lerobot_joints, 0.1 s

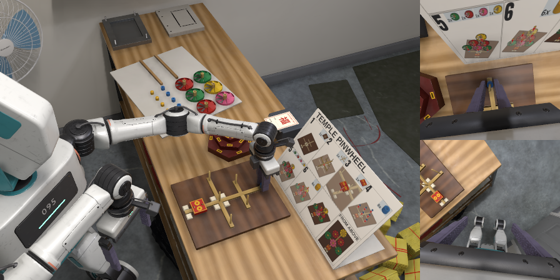R joints 121 7 -88 86 -59 98 -98, 372 32 236, 0 0 -100, 0 -100 0, 128. L joints 78 49 -60 52 68 -98 46, 570 504 38, 5 5 -100, 74 -68 0, 25. Torso joints 258. Base. Camera 782 -337 1160, -31 62 -73, 90 44 0
{"right_j1.pos": 121.4, "right_j2.pos": 7.0, "right_j3.pos": -87.5, "right_j4.pos": 86.4, "right_j5.pos": -59.1, "right_j6.pos": 97.6, "right_j7.pos": -97.8, "right_grip.pos": 100, "left_j1.pos": 77.9, "left_j2.pos": 49.3, "left_j3.pos": -60.5, "left_j4.pos": 51.6, "left_j5.pos": 68.2, "left_j6.pos": -97.8, "left_j7.pos": 45.5, "left_grip.pos": 19, "t1.pos": 258.2, "forward.pos": 0.0, "left.pos": 0.0, "turn_left.pos": 0.0}

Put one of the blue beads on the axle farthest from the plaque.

{"right_j1.pos": 121.3, "right_j2.pos": 7.0, "right_j3.pos": -87.5, "right_j4.pos": 86.4, "right_j5.pos": -59.1, "right_j6.pos": 97.6, "right_j7.pos": -97.8, "right_grip.pos": 100, "left_j1.pos": 77.8, "left_j2.pos": 49.3, "left_j3.pos": -60.4, "left_j4.pos": 51.6, "left_j5.pos": 68.3, "left_j6.pos": -97.8, "left_j7.pos": 45.5, "left_grip.pos": 23, "t1.pos": 258.2, "forward.pos": 0.0, "left.pos": 0.0, "turn_left.pos": 0.0}
